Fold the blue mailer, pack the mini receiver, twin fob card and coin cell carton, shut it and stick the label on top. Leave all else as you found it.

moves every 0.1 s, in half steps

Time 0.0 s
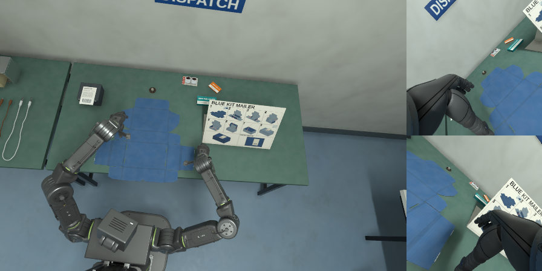C568 R533823348500600500512500599081t513490603i518589604m503590605r489590602l476588586e564796259 L440781366500600500488500401081t513510603i518411604m503410605r489410602l476412586e390763289

R497498499 L496498497
R497496499 L496496497
R497490499e499492503 L497490499e501492502
R498480496e500482500 L497482499e501484502
R498470496e500470500 L499472498e501472502
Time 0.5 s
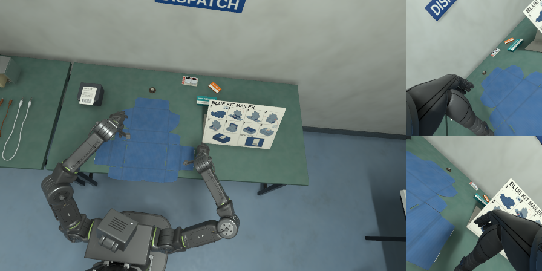C568 R533822348500600500512500599081t513490603i518589604m503590605r489590602l476588586e564795259 L440780366500600500488500401081t513510603i518411604m503410605r489410602l476412586e390762289

R498460496e500460500 L498460496e501462502
R497448499e499452503 L498450496e501454502
R497438499e497444504 L496440497e504448503
R497432499e497442504 L497434499e504446505
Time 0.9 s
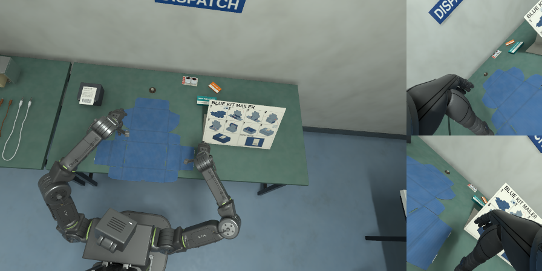C568 R533814348500600500512500599081t513490603i518589604m503590605r489590602l476588586e564787259 L440773366500600500488500401081t513510603i518411604m503410605r489410602l476412586e390755289

R497434499e499440503 L497434499e504444505
R499436498e498440501 L497436499e504444503
R499440498e498442501 L496440497e502444504
R499440498e498442501 L496442497e501446502
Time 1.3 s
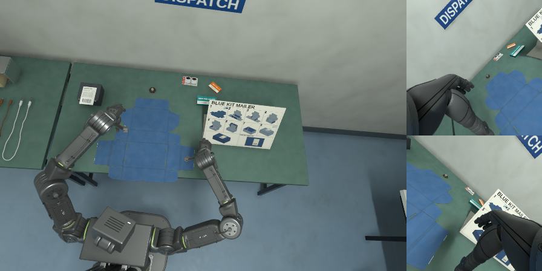C568 R533804348500600500512500599081t513490603i518589604m503590605r489590602l476588586e564778259 L440762366500600500488500401081t513510603i518411604m503410605r489410602l476412586e391746290

R496440497e499444503 L496442497e502446504
R496444497e499444503 L497444499e501446502
R496442497e499444503 L499442498e501444502
R497442499e499442503 L498442496e501444502
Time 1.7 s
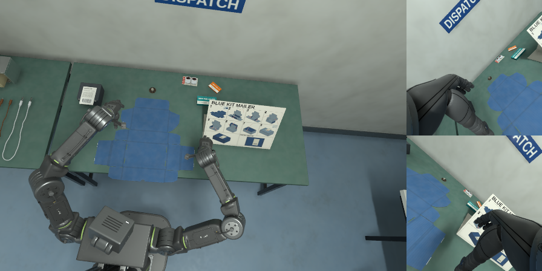C568 R533795348500600500512500599081t513490603i518589604m503590605r489590602l476588586e564769259 L440753366500600500488500401081t513510603i518411604m503410605r489410602l476412586e391737290

R497442499e499442503 L498442496e501444502
R497440499e498442501 L496442497e501444502
R498442496e498442501 L496442497e501444502
R498444496e500444500 L496444497e501444502
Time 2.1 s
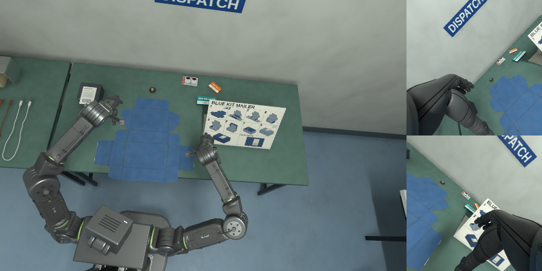C568 R533785348500600500512500599081t513490603i518589604m503590605r489590602l476588586e564759259 L440744366500600500488500401081t513510603i518411604m503410605r489410602l476412586e391728290

R498444496e499444503 L496444497e501446502
R497444499e499446503 L497444499e501446502
R497442499e499444503 L497444499e502446504
R497442499e499442503 L497442499e502446504
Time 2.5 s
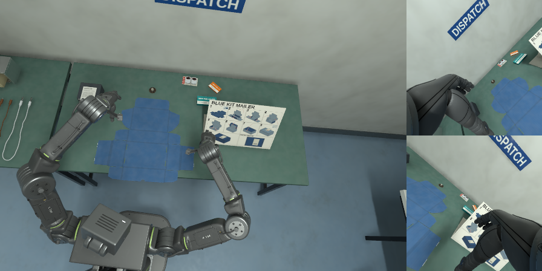C568 R533776348500600500512500599081t513490603i518589604m503590605r489590602l476588586e564750259 L440735366500600500488500401081t513510603i518411604m503410605r489410602l476412586e391719290

R497440499e499442503 L496442497e501444502
R496442497e499442503 L496442497e501444502
R496440497e499442503 L496442497e501444502
R498440496e499442503 L496442497e502444504
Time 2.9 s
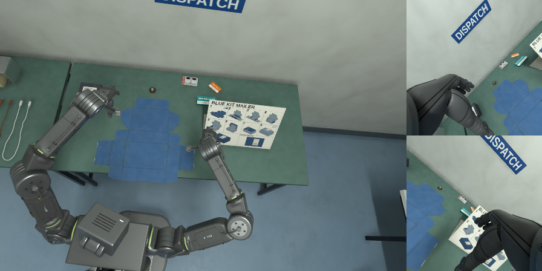C568 R533767348500600500512500599081t513490603i518589604m503590605r489590602l476588586e564741259 L440726366500600500488500401081t513510603i518411604m503410605r489410602l476412586e391709290

R499442498e499442503 L496442497e501444502
R497442499e499442503 L498442496e501444502
R496442497e499442503 L498442496e501444502
R496442497e499442503 L496444497e501444502
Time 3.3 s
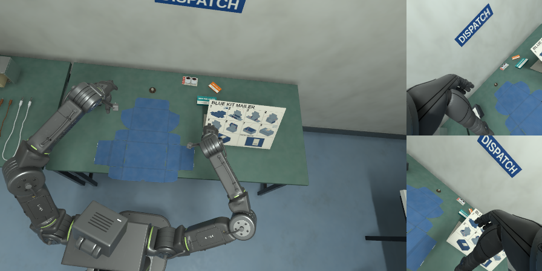C568 R533758348500600500512500599081t513490603i518589604m503590605r489590602l476588586e564732259 L440716366500600500488500401081t513510603i518411604m503410605r489410602l476412586e391700290

R496446497e501444502 L496448497e499444503
R496454497e503448501 L496456497e496444500
R496466497e501460502 L496466497e496456502
R499476498e501472502 L497476499e498472501
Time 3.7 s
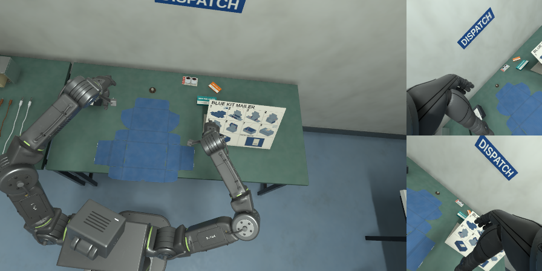C568 R533751348500600500512500599081t513490603i518589604m503590605r489590602l476588586e564723259 L440710366500600500488500401081t513510603i518411604m503410605r489410602l476412586e390691289

hold
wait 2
R496496497
hold
hold
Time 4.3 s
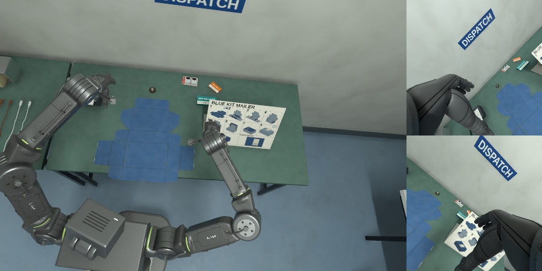C568 R533749348500600500512500599081t513490603i518589604m503590605r489590602l476588586e564722259 L440707366500600500488500401081t513510603i518411604m503410605r489410602l476412586e390689289

E503504
E515524
E535554
E554582
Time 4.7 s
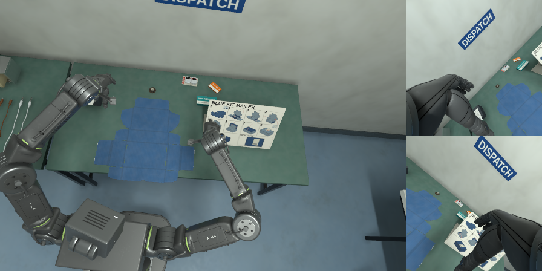C568 R533749348500600500512500599081t513490603i518589604m503590605r489590602l476588586e564722259 L440707366500600500488500401081t513510603i518411604m503410605r489410602l476412586e390689289

E563596
E558588
E540561
hold
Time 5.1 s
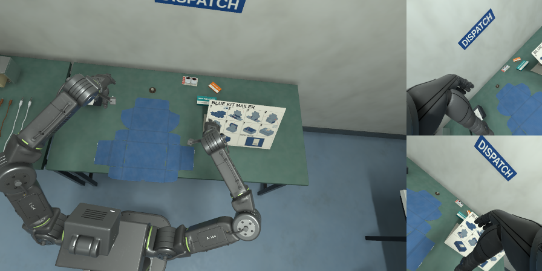C568 R533749348500600500512500599081t513490603i518589604m503590605r489590602l476588586e564722259 L440707366500600500488500401081t513510603i518411604m503410605r489410602l476412586e390689289

hold
hold
hold
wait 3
L498502498
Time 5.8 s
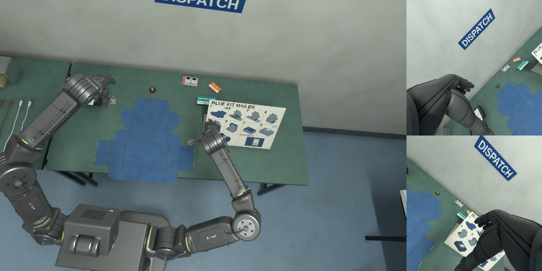C568 R533749348500600500512500599081t513490603i518589604m503590605r489590602l476588586e564722259 L440707366500600500488500401081t513510603i518411604m503410605r489410602l476412586e390689289

L500514502498502502500
L503534508497504504500
L510558515493508509500e500522536
L515582522489512511500e500532552
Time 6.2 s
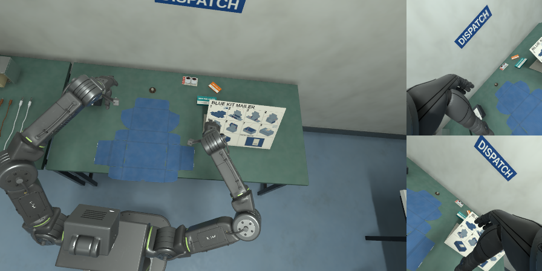C568 R533749348500600500512500599081t513490603i518589604m503590605r489590602l476588586e564722259 L442714368497600497485497401081t513510603i518411604m503410605r489410602l476412586e390690292

L521608528486514514500e502544566
L528632529484518516500e501554576
L533652526484524518500e500566585
L539670519484528516500e499580591
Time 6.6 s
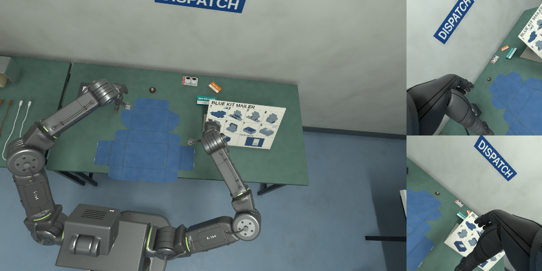C568 R533749348500600500512500599081t513490603i518589604m503590605r489590602l476588586e564722259 L445732372488599490478488403081t513510603i518411604m503410605r489410602l476412586e390698303

L544684511484534514500e497598595
L548694500483536512500e495614595
L553700488485540508500e495632593
L555700475486542502500e492646586
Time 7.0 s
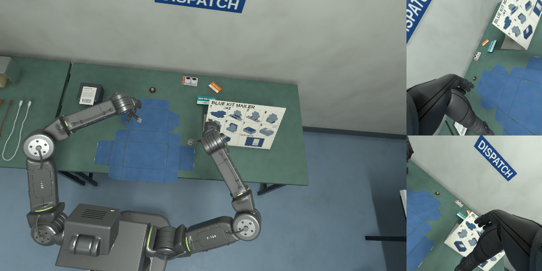C568 R533749348500600500512500599081t513490603i518589604m503590605r489590602l476588586e564722259 L454767373476596484458475413081t513510603i518411604m503410605r489410602l476412586e390715318

L558696461489542493500e487662576
L558686451492540487500e483676562
L559674440495538478500e479688547
Re498500504 L555658437499532472500e477698527
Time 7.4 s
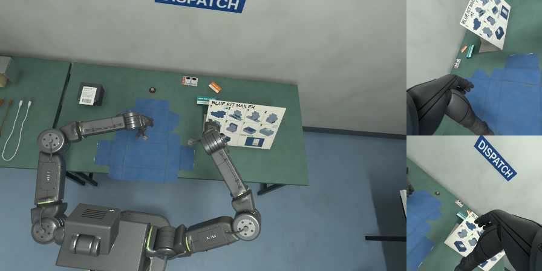C568 R533749348500600500512500599081t513490603i518589604m503590605r489590602l476588586e564722259 L463793367478596485440474424081t513510603i518411604m503410605r489410602l476412586e388742329

L549642436502526468500e475702507
L539624439506516463500e472702485
L526606445507508461500e465698462
L510592452509498461500e463694440
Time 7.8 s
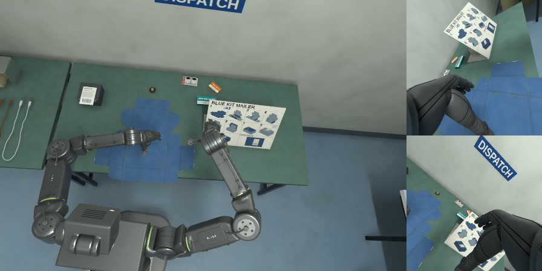C568 R533749348500600500512500599081t513490603i518589604m503590605r489590602l476588586e564722259 L472817357497599489428490432081t513510603i518411604m503410605r489410602l476412586e383774329

L491580463513488460500e460682422
L473572473516480464500e456668405
L454564483516474470500e457650392
L434560490517468476500e458632382
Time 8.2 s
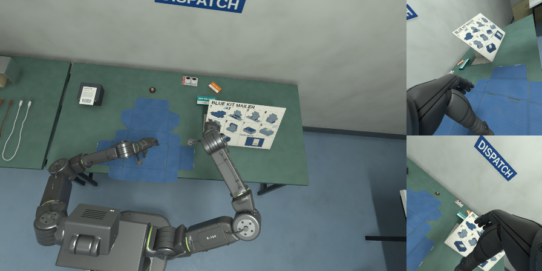C568 R533749348500600500512500599081t513490603i518589604m503590605r489590602l476588586e564722259 L468828353517598498435510425081t513510603i518411604m503410605r489410602l476412586e376802315

L418556492518464482500e457614374
L405554493519460490500e458594372
L394550493520460496500e461576374
L388544491518462502500e463560378
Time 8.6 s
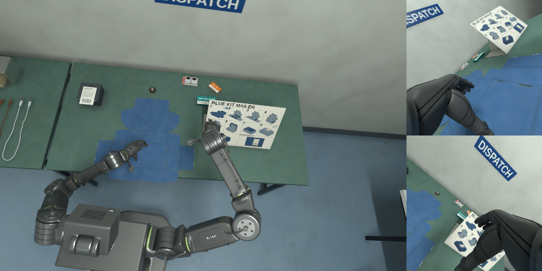C568 R533749348500600500512500599081t513490603i518589604m503590605r489590602l476588586e564722259 L454837352523597512454522414081t513510603i518411604m503410605r489410602l476412586e369818295

L388540487517464506500e464546386
L391534485515468508500e469534395
L399528484513470510500e473524407
L411522483514474512500e478516420
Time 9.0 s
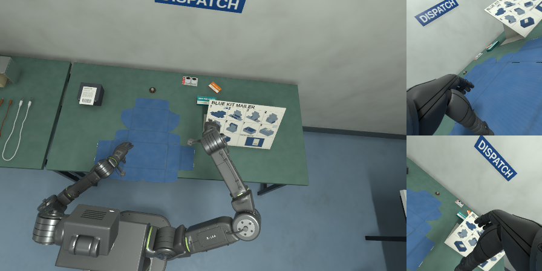C568 R533749348500600500512500599081t513490603i518589604m503590605r489590602l476588586e564722259 L436842351516596524469528409081t513510603i518411604m503410605r489410602l476412586e363825277

L425516483511478511500e482510434
L442512485509484509500e486506449
L456508489505490507500e492504465
L473504493503494506500e496502480
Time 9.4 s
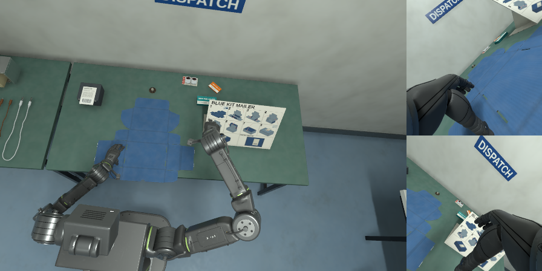C568 R533749348500600500512500599081t513490603i518589604m503590605r489590602l476588586e564722259 L427844349509595529475531408081t513510603i518411604m503410605r489410602l476412586e360826267

hold
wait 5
L500498498
hold
hold
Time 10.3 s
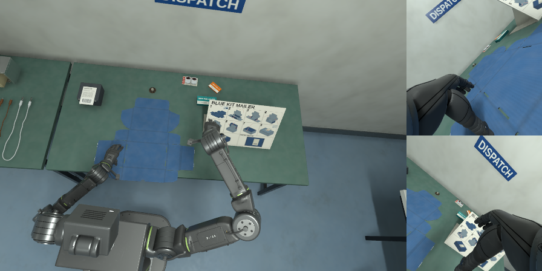C568 R533749348500600500512500599081t513490603i518589604m503590605r489590602l476588586e564722259 L426844349508595530476531408081t513510603i518411604m503410605r489410602l476412586e360826266

hold
R496500498 L498498498
R490504503500496498500
R485510508502492496500e498506516
R476516515502488496500e499510524
R468524520501484494500e500516530
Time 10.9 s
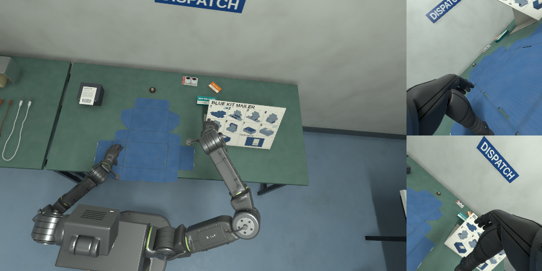C568 R531750349501600500509500600081t513490603i518589604m503590605r489590602l476588586e564723261 L426844349508595530476531408081t513510603i518411604m503410605r489410602l476412586e360826266

R461530525503480494500e499520538
R453536528503476494500e497526545
R445542531505474493500e498534549
R438548534505470495500e497542555
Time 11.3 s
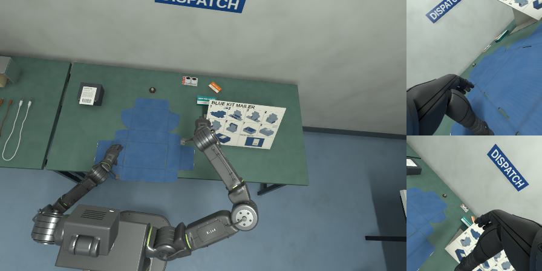C568 R524756354505600502496499600081t513490603i518589604m503590605r489590602l476588586e564726267 L426844349508595530476531408081t513510603i518411604m503410605r489410602l476412586e360826266

R432554534508468497500e497552557
R425560533508466499500e497564559
R423564531510464501500e497574557
R421568530513464505500e496582553
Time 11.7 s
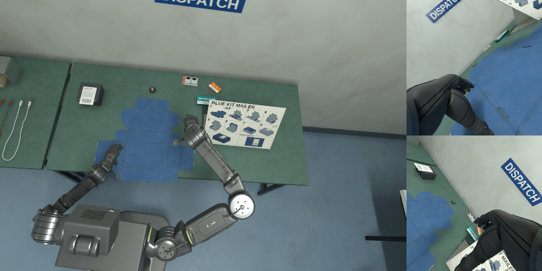C568 R515764359507600506480496598081t513490603i518589604m503590605r489590602l476588586e563735277 L426844349508595530476531408081t513510603i518411604m503410605r489410602l476412586e360826266

R421568526515464508500e496596549
R422568522515466510500e495608543
R428568519518468514500e494618535
R437568516518474516500e492624521
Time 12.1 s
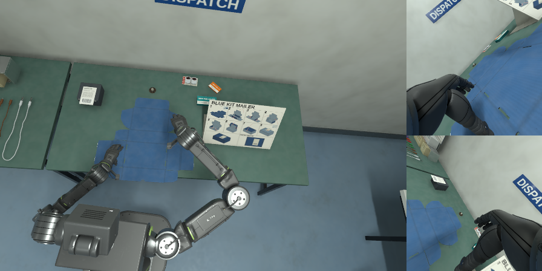C568 R502775364501599514461488591081t513490603i518589604m503590605r489590602l476588586e562751284 L425844349508595530476531408081t513510603i518411604m503410605r489410602l476412586e360826266

R449568510519478520500e491630509
R463572507519484522500e489634495
R476574501517492522500e488636481
R492580497513498523500e484636468
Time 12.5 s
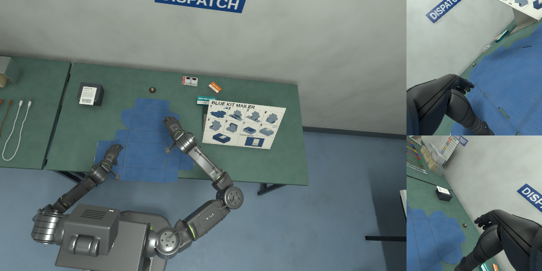C568 R493786367489597523453474584081t513490603i518589604m503590605r489590602l476588586e560772285 L425844349508595530476531408081t513510603i518411604m503410605r489410602l476412586e360826266

R505586491511504523500e480634454
R523590487509510521500e480630438
R538594481506516519500e479622424
R553598475504522516500e477612412
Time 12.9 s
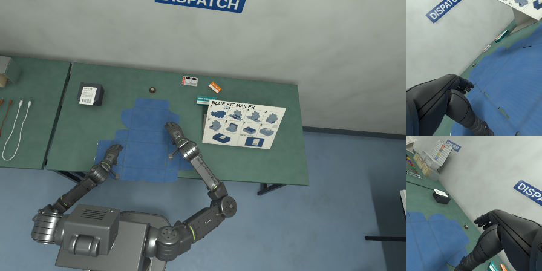C568 R494800366477593529458464583081t513490603i518589604m503590605r489590602l476588586e557793276 L425844349508595530476531408081t513510603i518411604m503410605r489410602l476412586e360826266

R567600468503524510500e476598404
R578602458501528506500e477586396
R587600451498530502500e477572392
R592598445498530498500e477560392
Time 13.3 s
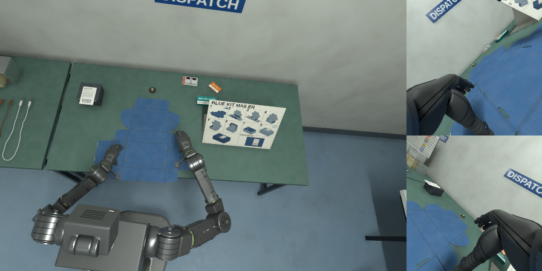C568 R505816361475591534472460587081t513490603i518589604m503590605r489590602l476588586e554807260 L426844349508595530476531408081t513510603i518411604m503410605r489410602l476412586e360826266

R595592438495530493500e477546394
R595588434495528491500e480534398
R590580431493526489500e480524404
R586570431492524487500e483516411
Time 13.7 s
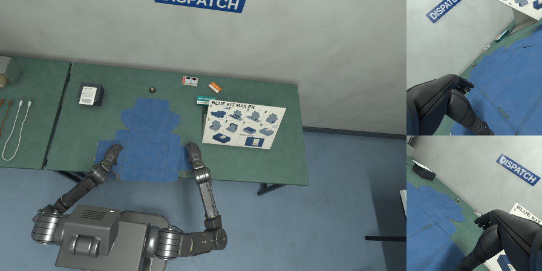C568 R522832350484592535487462592081t513490603i518589604m503590605r489590602l476588586e551814242 L426844349508595530476531408081t513510603i518411604m503410605r489410602l476412586e360826266

R578560432492522487500e484510421
R569550437492518487500e486504433
R558540445492516487500
R545530454493512489500
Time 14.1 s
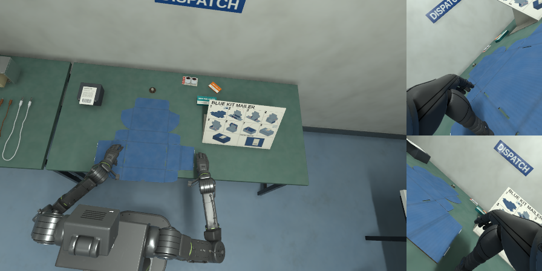C568 R534840341493594533494466594081t513490603i518589604m503590605r489590602l476588586e549815230 L426844349508595530476531408081t513510603i518411604m503410605r489410602l476412586e360826266

R532522466495510493500
R519514477497506494500
hold
R503502494
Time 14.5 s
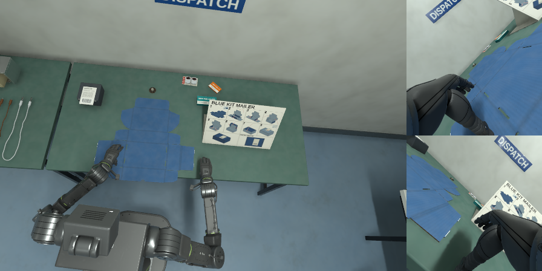C568 R539844336499595531498469595081t513490603i518589604m503590605r489590602l476588586e548814226 L426844349508595530476531408081t513510603i518411604m503410605r489410602l476412586e360826266

hold
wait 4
R498496498
hold
hold
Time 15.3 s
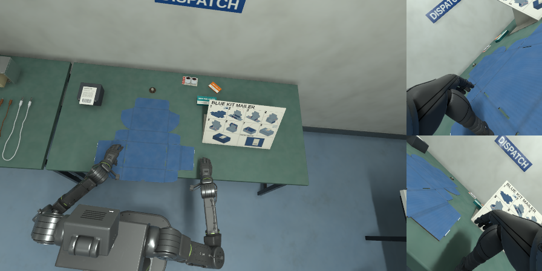C568 R539844335500595531498469595081t513490603i518589604m503590605r489590602l476588586e548814226 L426844349508595530476531408081t513510603i518411604m503410605r489410602l476412586e360826266

hold
B499501501
B495508508
B487520519
B480529527
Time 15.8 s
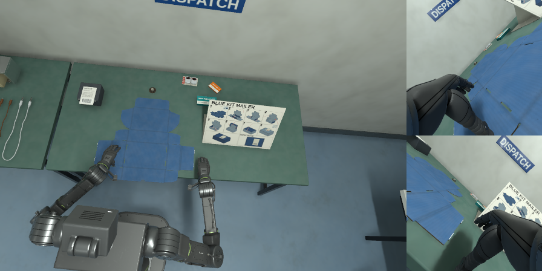C568 R534845336498595531496469595081t513490603i518589604m503590605r489590602l476588586e544814226 L420844347506595530478530407081t513510603i518411604m503410605r489410602l476412586e355826262

R487492493 B480529528
B486521520
hold
R514508505498500502500
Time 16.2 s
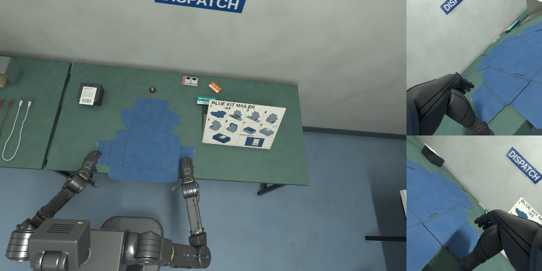C568 R515843335498595531490469594081t513490603i518589604m503590605r489590602l476588586e534814227 L400844338506595531484531406081t513510603i518411604m503410605r489410602l476412586e344826252

hold
hold
hold
hold
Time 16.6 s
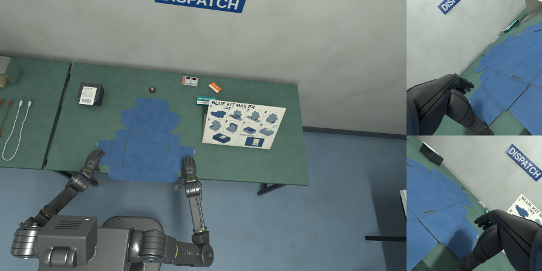C568 R517844336497595531490469595081t513490603i518589604m503590605r489590602l476588586e535814227 L403844340505595530483531406081t513510603i518411604m503410605r489410602l476412586e344826252

hold
hold
hold
hold
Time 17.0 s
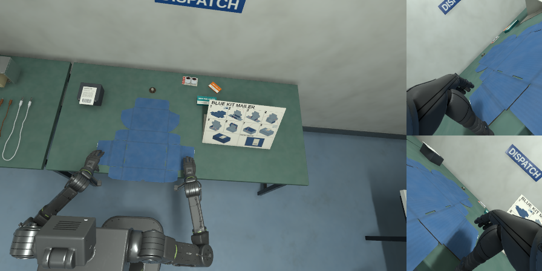C568 R517844336497595530490469595081t513490603i518589604m503590605r489590602l476588586e535814227 L403844340505595530483530406081t513510603i518411604m503410605r489410602l476412586e344826252

hold
R498498498
hold
hold
Lt509494502i500496498m500498500
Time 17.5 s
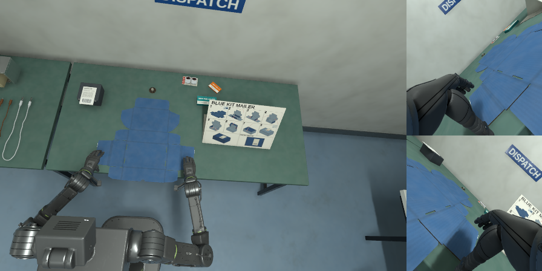C568 R517844336497595531490469595081t513490603i518589604m503590605r489590602l476588586e535814227 L403844340505595530483531406081t513510603i518411604m503410605r489410602l476412586e344826252

Lt536473499i502487494m500491498r500495499l500499499
Lt550447486i503476485m500481495r499490496l497497498
Lt539428469i504474481m500471488r497477487l494490493
Lt502426460i503480483m500474486r496475483l491485487
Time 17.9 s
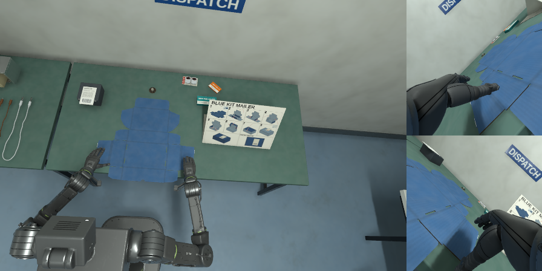C568 R517844336497595531490469595081t513490603i518589604m503590605r489590602l476588586e535814227 L403844340505595530483531406052t567451585i521388591m503386598r488393595l473408583e344826252

Lt486451471i502489489m500481486l493488489
Lm500490491
Lt491492495r499496496
Lt494496498i501498497l499498497
